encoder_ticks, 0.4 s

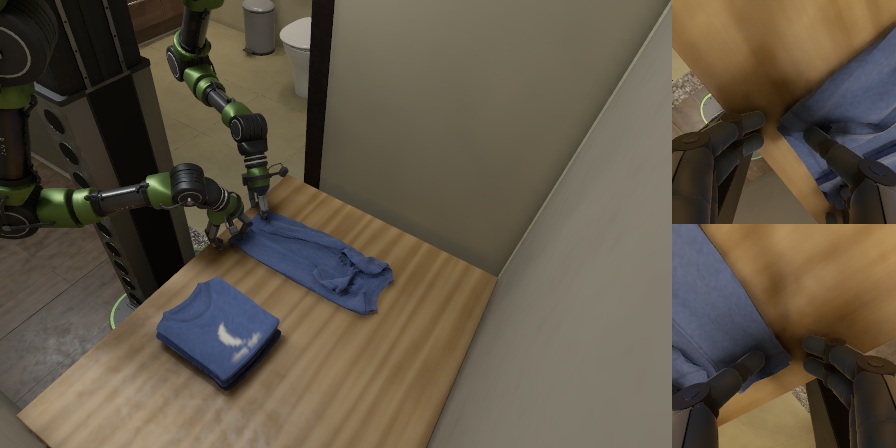R joints -45 -26 125 12 -59 162, 266 -4 20, 1 2 -100, -49 -87 -3, 35, tips 0 -27 146, 12 25 147, -12 25 147. L joints -21 -41 133 13 -52 161, 259 129 22, 2 -2 -100, 80 -59 3, 36, tips 0 27 145, 12 -26 146, -12 -26 147. Torso joints 637. Base. Camera 820 -537 903, -29 62 -73, 85 51 9
1533,1747,3474,2184,1377,3891,35,0,-27,146,12,25,147,-12,25,147,1807,1584,3557,2196,1455,3874,36,0,27,145,12,-26,146,-12,-26,147,637,0,0,2048

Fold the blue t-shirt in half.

1533,1748,3465,2185,1384,3889,36,0,-26,146,12,26,147,-12,26,147,1808,1584,3553,2198,1458,3872,36,0,27,145,12,-26,147,-12,-26,147,637,0,0,2048
